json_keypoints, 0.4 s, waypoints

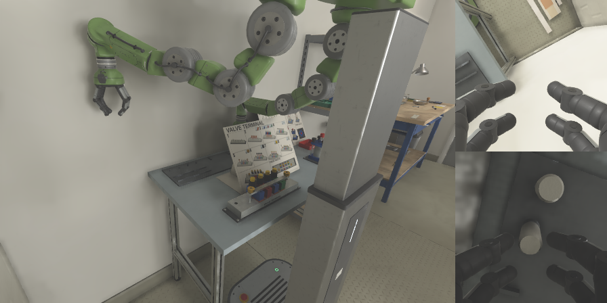R 582 -191 54, 0 0 -100, -94 -33 0, 30, tips 19 -23 146, 18 23 147, -18 23 146, -18 -23 147. L 561 479 343, 0 -1 -100, 51 86 0, 30, tips 19 23 147, 18 -23 147, -18 -23 146, -18 23 147. Base. Camera -329 688 551, 69 -60 -40, -64 -77 4
{"right": {"points": [581.7, -190.7, 174.0, 605.3, -182.4, 54.1, 558.4, -198.9, 54.0], "thumb": [18.6, -23.1, 146.3], "index": [18.4, 22.6, 146.7], "middle": [-18.4, 23.1, 146.5], "ring": [-18.4, -22.7, 146.6]}, "left": {"points": [560.5, 479.5, 462.5, 573.3, 500.1, 342.4, 548.2, 457.4, 342.6], "thumb": [18.6, 22.7, 146.6], "index": [18.4, -22.9, 146.6], "middle": [-18.4, -22.7, 146.2], "ring": [-18.4, 23.1, 146.5]}, "base": [0.0, 0.0, 0.000]}

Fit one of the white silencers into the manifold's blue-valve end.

{"right": {"points": [581.3, -191.1, 174.2, 600.6, -184.4, 54.2, 562.4, -197.8, 54.1], "thumb": [18.6, -19.1, 146.3], "index": [18.4, 17.6, 146.7], "middle": [-18.4, 18.1, 146.5], "ring": [-18.4, -17.8, 146.6]}, "left": {"points": [560.6, 479.3, 462.6, 573.3, 499.7, 342.5, 548.4, 457.3, 342.7], "thumb": [18.6, 22.2, 146.5], "index": [18.4, -23.0, 146.5], "middle": [-18.4, -22.4, 145.4], "ring": [-18.4, 23.1, 146.6]}}
